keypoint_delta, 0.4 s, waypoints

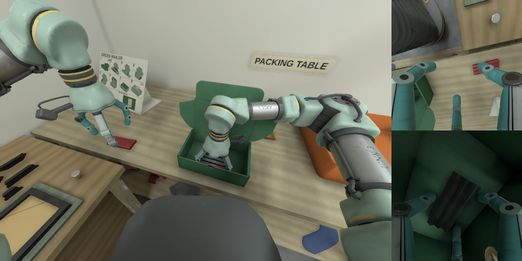R 71 439 293, 0 100 0, -33 0 -94, 89, tips 0 -53 147, 45 26 147, -45 26 147. L -253 267 290, 0 100 0, -100 0 0, 89, tips 0 52 147, 46 -26 147, -45 -26 147. Base. Head 0 42. Camera 457, 0 67 74, 100 0 0

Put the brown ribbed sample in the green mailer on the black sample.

R505419491504499504498499496t500500500i500500500m500499500 L500500500495500500504500500t500499501i500500500m500500500 B500500500 E501500
